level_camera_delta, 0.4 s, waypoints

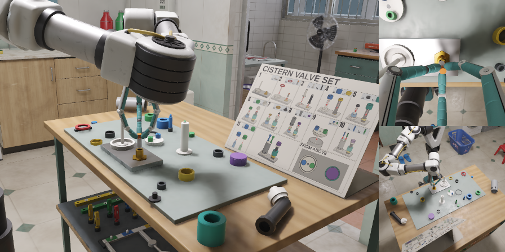R -126 341 961, 0 100 -2, 11 -2 -99, 8, tips 0 -9 199, 10 5 199, -9 6 199. Base. Camera 1240, 1 31 95, 100 -3 0

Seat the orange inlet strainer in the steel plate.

R501508501494500499492t500509497i486491494m515493494 B500500500
